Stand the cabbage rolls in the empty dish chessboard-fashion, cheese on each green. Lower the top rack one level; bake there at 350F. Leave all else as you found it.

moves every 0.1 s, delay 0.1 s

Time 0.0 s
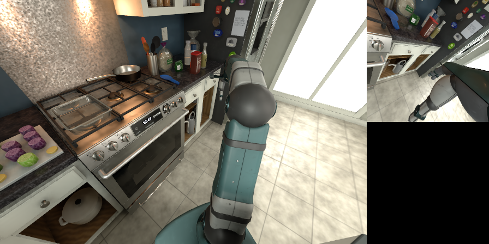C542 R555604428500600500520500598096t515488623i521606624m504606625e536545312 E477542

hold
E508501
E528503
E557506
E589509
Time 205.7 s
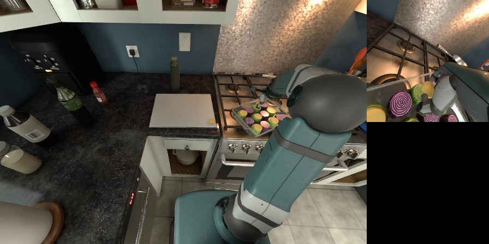C550 R606632391496600503552500586021t517522606i517571607m506545564e560541293 E500550

R500514500t500502499i500497499
R500507500t500501500i500499500
Rt500499500i500501500
Rt500496500i500503500
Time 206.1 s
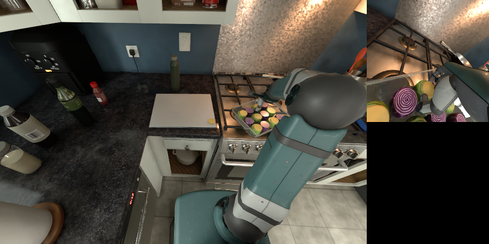C550 R606638391496600503552500586021t517522606i517571607m506545564e561542295 E500550

Rt498495500i500504500
hold
Rt500498500m500500501
Rm500499505
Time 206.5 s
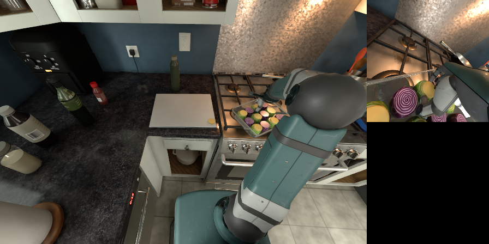C550 R606639392496600503552500586027t516518607i517575607m506545564e561542295 E500550

Ri499501500m500499507
Rm500499507
Rm500500505
R500497500
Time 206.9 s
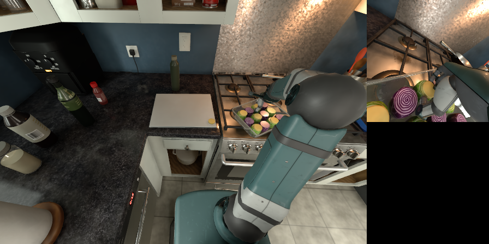C550 R606639392496600503552500586028t517517607i516576607m506544571e561542295 E500550

R499482500
R496467499500499500500t499497502i499503502
R482466496499494498500m500500501
R466475494499489496500
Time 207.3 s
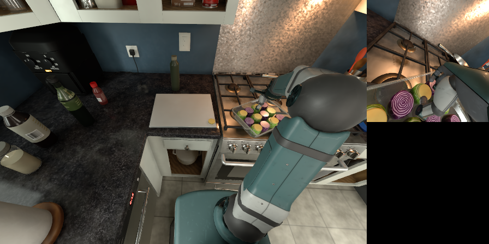C550 R604629391496600502550500586030t516516608i516578608m506544574e558540290 E500550

R456490492498485495500
R451503491498483495500
R449509492498483495500
R449509492499483495500
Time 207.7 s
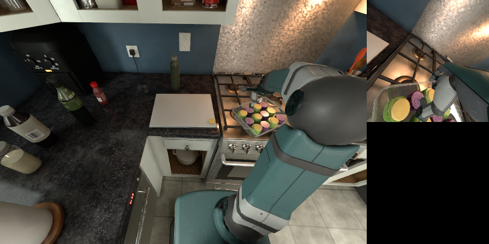C550 R589626388503600500533499595032t516514608i515579609m506544574e553537284 E500550

R450508492499483495500
R451508492499482495500
R452508492499482495500
R452508492499482495500
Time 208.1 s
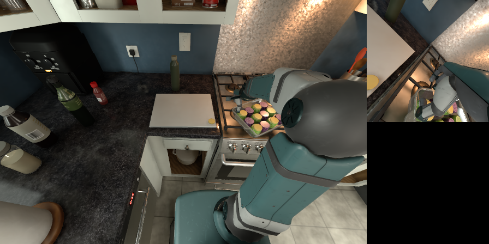C550 R568630384511599500507499600032t516514608i515579609m506544574e548535279 E500550

R452508492500483495500
R454510492500483496500
R463519493500487496500
R474525496500491498500
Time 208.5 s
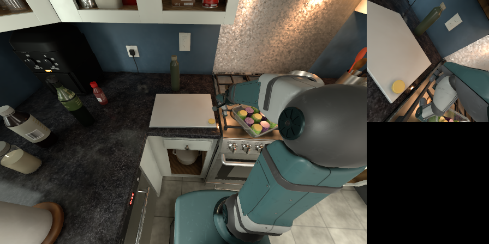C550 R550633381519598504481500598032t516514608i515579609m506544574e545534276 E500550

R485519498500495499500
hold
hold
hold
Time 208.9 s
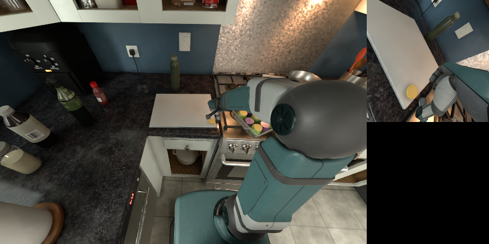C550 R543641379521598506472500596032t516514608i515579609m506544574e544535279 E500550

hold
hold
hold
R500510501
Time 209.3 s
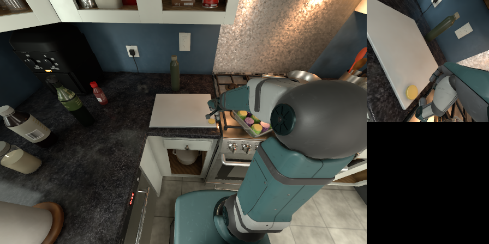C550 R543640379521598506472500596032t516514608i515579609m506544574e544535279 E500550

R499520501
R499523501
R500520500
R500518500
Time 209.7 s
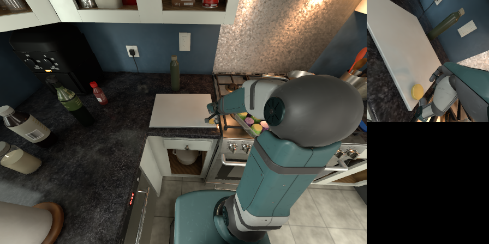C550 R542648380520598506472500596032t516514608i515579609m506544574e544536284 E500550

R500517500
R500516500
R500515499
R500509500
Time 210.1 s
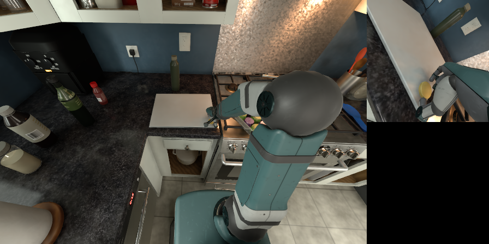C550 R542655380520598506472500596032t516514608i515579609m506544574e544538290 E500550

R500505499
Rt501505498i501495499
hold
hold
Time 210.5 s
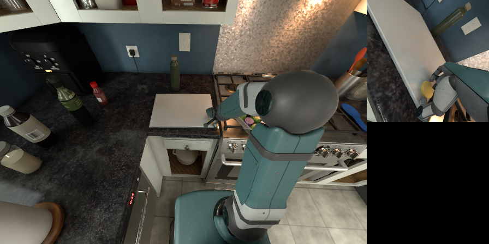C550 R542656380520598507472499596029t516517607i516577608m506544574e544539291 E500550

Rt501505500i501495501
hold
Ri500496501
Rt500498500i500499500
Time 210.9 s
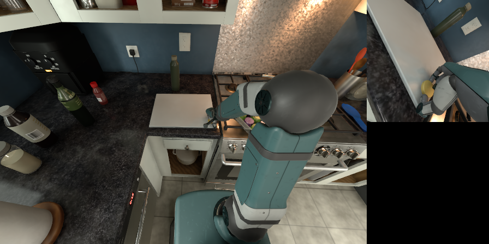C550 R542656380520598507472499596022t517521607i517573607m506544574e544539291 E500550

Rt500500499i500498499m500500497
Rt500501500
Rt500503500i500497500m500500497
Rm500500497
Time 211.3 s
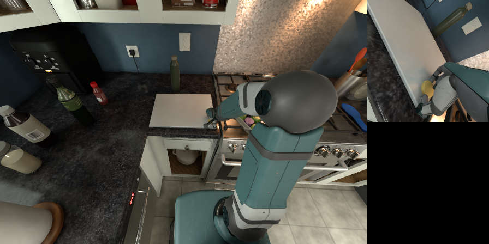C550 R542657380520598506472500596022t517521606i517572606m506544572e544539291 E500550

Rt500503500m500500497
hold
R500493500i500497501m500500497
R500477500
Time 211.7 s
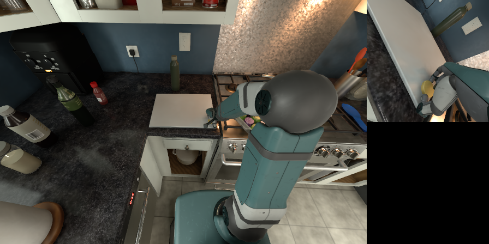C550 R542656379520598506472500596021t516521606i517572607m506544568e544538290 E500550

R501461500m500500497
R502452499
R509452501500502500500m500500501
R522458502500505500500
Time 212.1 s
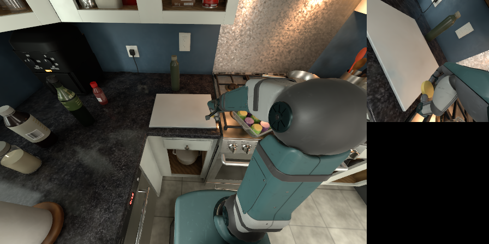C550 R544637380521598506473500596021t516522606i517572608m507544566e544535277 E500550

R535470503500507499500t500502500
R546485503500509499500
R552496504500511499500
R554500504500511499500
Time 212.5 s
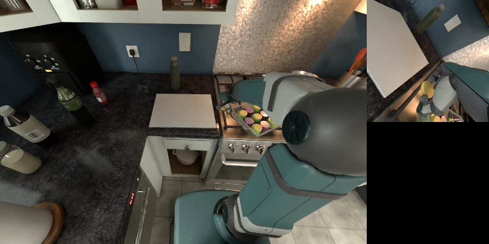C550 R558629381522597504484500599021t516522607i517572608m506544567e545534274 E500550

R554501503500510498500
R555501503500510498500t501504499i501496499
R555502503500510498500m500500499
R555502503500510498500m500500498
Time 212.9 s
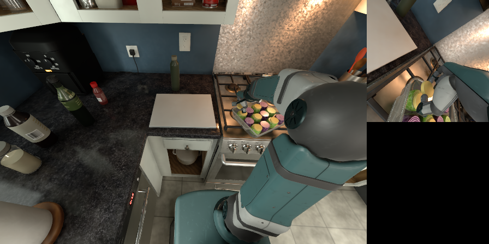C550 R581629382524597500499500600021t517522607i517571608m506544567e549535278 E500550

R555501503500509498500i500496498
R555501503500509498500m500501498
R555501503500508498500
R555501502500508498500
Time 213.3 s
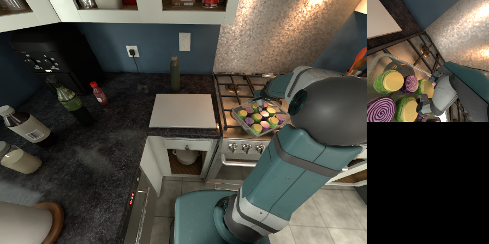C550 R606629384525597496514500599021t517522607i517571607m506545565e557538287 E500550

R551502502500507499500
R545505502500506499500
R532505501500504499500
R515502499
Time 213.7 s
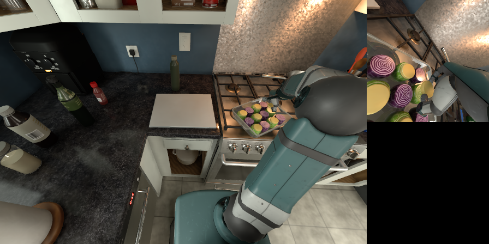C550 R624631385525596493523501597021t517522607i517571607m506545564e564542292 E500550

hold
Rt499502499i500498499m500499501
R501501500m500499502
Rt500502499m500499503
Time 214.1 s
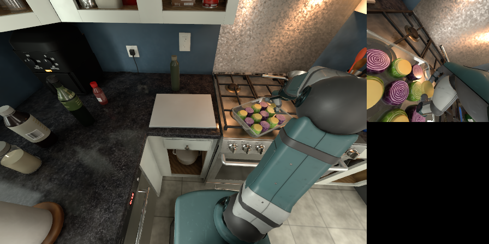C550 R625631385526596493523501597021t517522607i517571607m507544565e564542292 E500550

R500500500
hold
hold
R500509500
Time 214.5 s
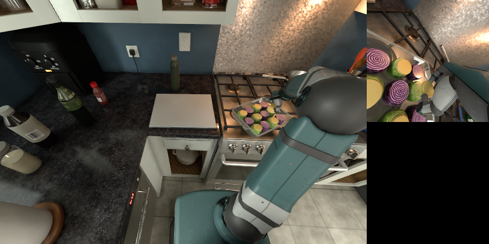C550 R625631385526596493523500597021t517522606i517572607m506544567e564542293 E500550

R500517500
R500518500
R500514500t500501500
R500508499i500499500
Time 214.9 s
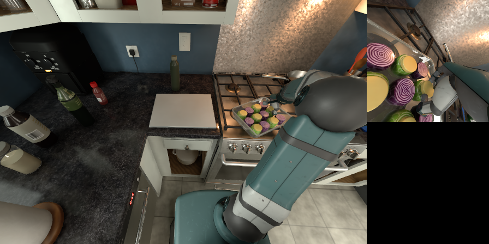C550 R625637385526596493523501597021t517522606i517572607m506544568e565543294 E500550

Rt500499500i500501500
R500501500t500497500i500503500
R500501500500500500500t499496500i499504500
hold
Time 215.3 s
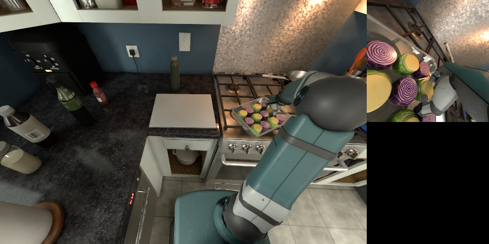C550 R625638385526596493523500597024t517520607i517573607m506544568e566543295 E500550

Rm500500501
Rm500500504
Rm500500505
Rm500500504
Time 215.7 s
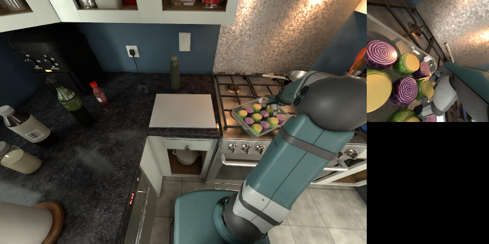C550 R625639385526596493523500597027t516518607i516576607m506543570e566543295 E500550

Rm500500503
hold
hold
R500482500
R499464500501501500500
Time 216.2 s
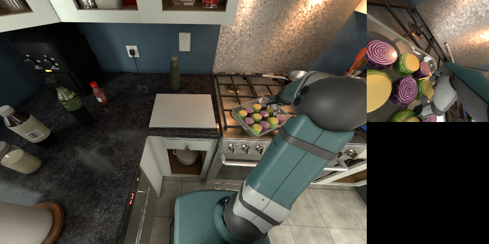C550 R625638385526596493523501597027t516518607i516576607m506543574e566543295 E500550

R495457499504505503500
R489461498507511507500
R482475497511518512500
R476489496515522516500
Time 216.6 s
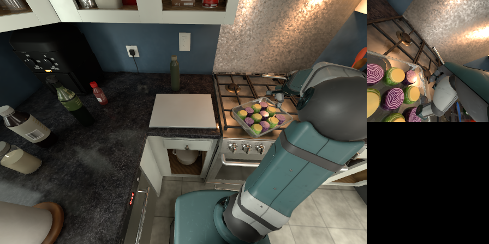C550 R620620384516599501538493592027t516518607i516576607m506543574e560539286 E500550

R474495495517524518500
R473496494517524519500
R473497494518524520500
R472498495518523521500
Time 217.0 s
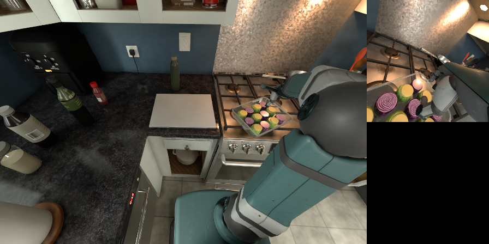C550 R608618383492596525571487570027t516518607i516576607m506543574e554535278 E500550

R472498495518522522500
R472498494518521522500
R471498494518520523500
R471498495518519524500
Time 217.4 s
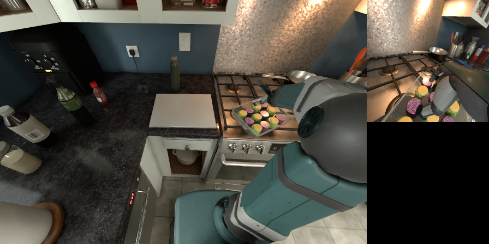C550 R597617382477583551589497545027t516518607i516576607m506543574e549534272 E500550

R470499495517518525500
R470500495517517526500
R469499495517516527500
R470499496516514527500
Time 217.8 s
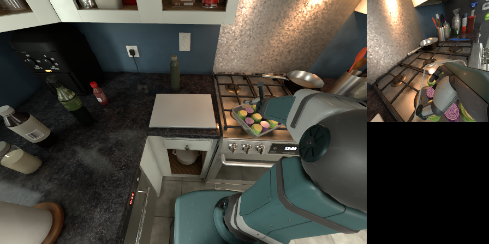C550 R584616380468555577595523522027t516518607i516576607m506543574e545533265 E500550

R474500497513511523500
R480500498510508518500
R488500499505504511500
hold
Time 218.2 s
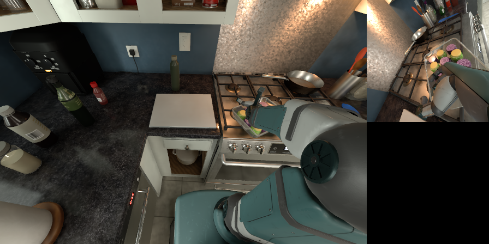C550 R574615379468530590586548515027t516518607i516576607m506543574e544533261 E500550

hold
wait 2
Rt500499501i500501503m500500501
Rt501495508i500507511m499501512
Rt502486515i503518516m498511532
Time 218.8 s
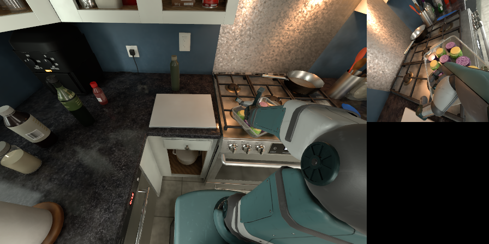C550 R574614379467530590586550515028t516517607i516577609m506543575e543533260 E500550

Rt499477515i503525513m499540546
Rt499477508i505520505m501559536
Ri506509500m502544517
Rt499494500i505503500m502524502
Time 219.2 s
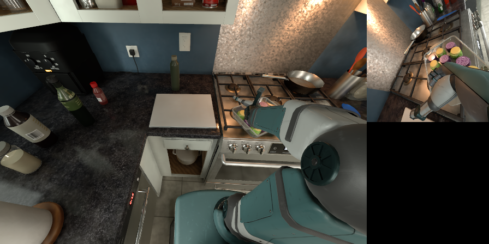C550 R574614379467530590586550515095t516490624i521605624m506596626e543533260 E500550

Rt499497499m501511500
Rm500507500
hold
hold
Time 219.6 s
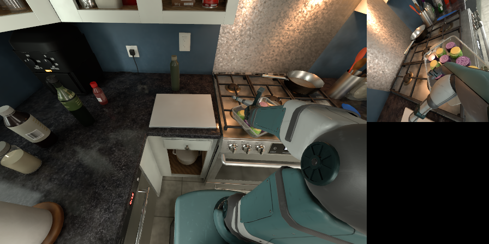C550 R574614379467530590586550515096t515488623i524606624m507606625e543533260 E500550

B499500502
B497500506
B494500512
B490500518
B486500524
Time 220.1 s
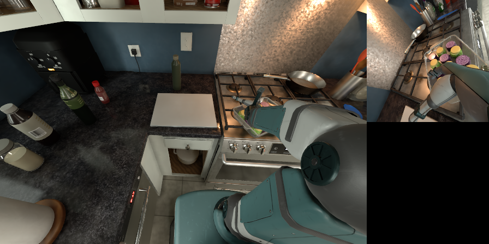C550 R574615379467530590586550515096t515488623i524606624m506606625e543533259 E500550

B482500530
R499500500 B479499536
B477499541
B474499546
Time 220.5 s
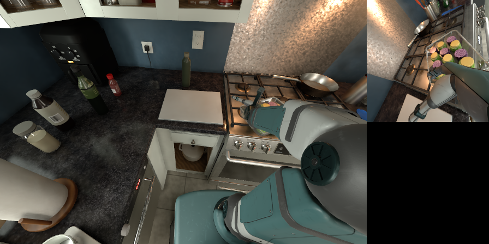C550 R573615379467530590586550515096t515488623i524606624m506606625e543533260 E500550

B471499551
B468498556
B465498561
B462498564
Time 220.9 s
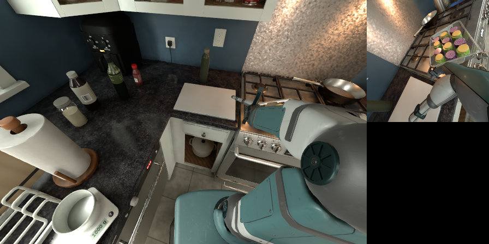C550 R573615379467530590586550515096t515488623i524606624m506606625e543533258 E500550

B460497568
B458497573
R499500500 B457497575
B455497577
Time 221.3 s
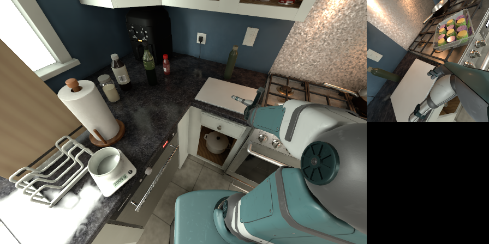C550 R573615379467530590586550515096t515488623i524606624m506606625e543533258 E500550

B454496580
R500499499 B453496582
B452496583
B451496584
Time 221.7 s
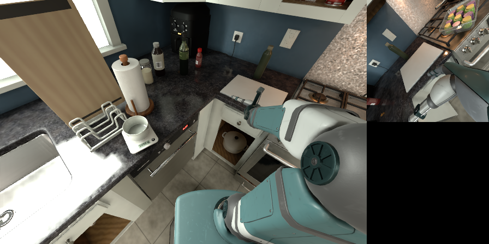C550 R573614379467530590586550515096t515488623i524606624m506606625e543533257 E500550

B451496585
B450496585
B451496584
B451495585
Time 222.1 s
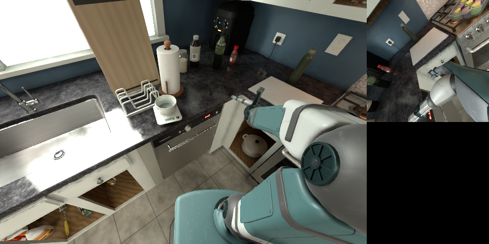C550 R573614379467530590586550515096t515488623i524606624m506606625e544533260 E500550

B452495583
B453496580
B454496577
B456496576
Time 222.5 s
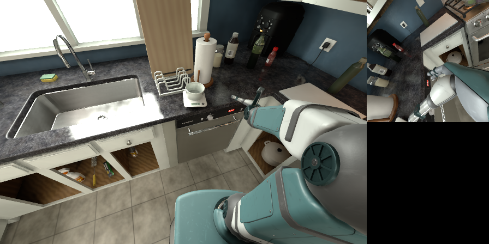C550 R573614379467529590586550515096t515488623i524606624m506606625e543533258 E500550

B457496574
B459496570
B461497566
B464497561
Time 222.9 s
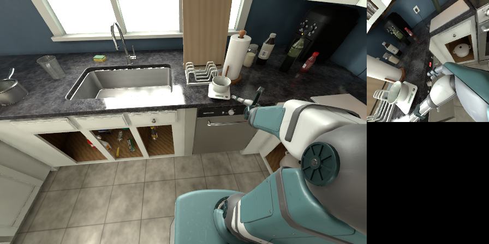C550 R573614379467529590586550515096t515488623i524606624m506606625e544533260 E500550

B466497558
B468497553
R501500500 B471498546
B474498540
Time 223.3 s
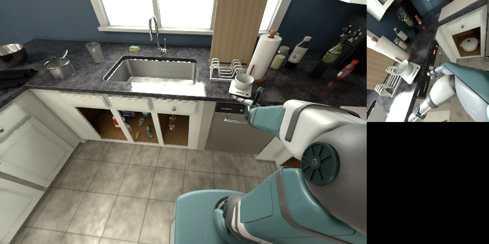C550 R573614379467529590586550515096t515488623i524606624m506606625e543533259 E500550

B478498535
B480498531
B483499525
B487499519
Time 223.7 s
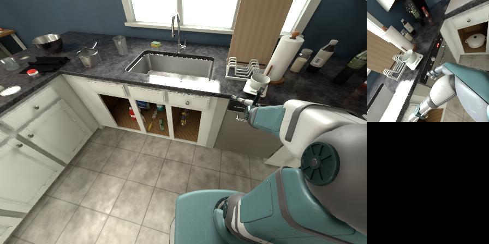C550 R573614379467530590586550515096t515488623i524606624m506606625e543533259 E500550

B491499514
R501501501 B494499510
B497499505
B500499500
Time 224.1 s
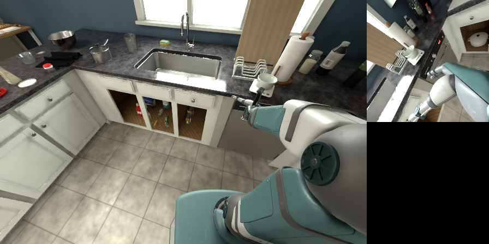C550 R574614379467530590586550515096t515488623i524606624m506606625e544533260 E500550

B501499495
B500499490
B500499483
B500499475
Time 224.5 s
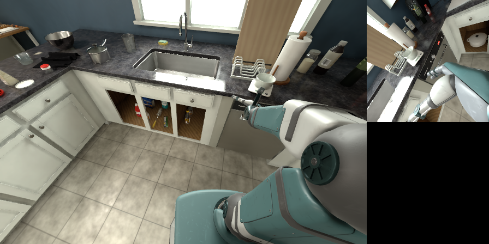C550 R574615379467530590586550515096t515488623i524606624m506606625e544533260 E500550

B500499469
R501500500 B500499464
B500499458
B500499454
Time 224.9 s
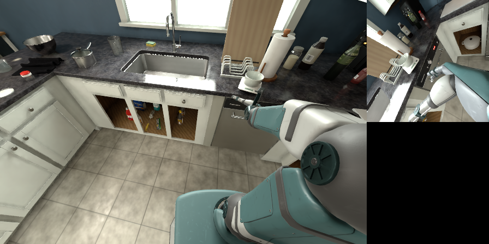C550 R574615379468530590586549515096t515488623i524606624m506606625e544533260 E500550

R500500500500500500500 B499499448
B499499443
B499499438
R501500500 B500499435
